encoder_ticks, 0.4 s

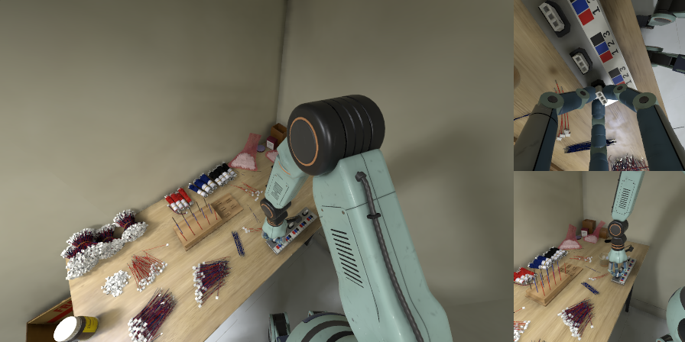R joints -19 39 124 -20 14 -120, 338 120 42, -4 -6 -100, -93 36 2, 8, tips 0 -12 146, 12 7 147, -10 4 145. Torso joints 288. Base. Camera 49 206 796, 65 -3 -76, -5 -100 0
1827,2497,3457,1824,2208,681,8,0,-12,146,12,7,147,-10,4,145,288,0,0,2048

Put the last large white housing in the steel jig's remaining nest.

1827,2497,3457,1824,2208,681,25,0,-20,146,17,10,147,-18,11,147,288,0,0,2048
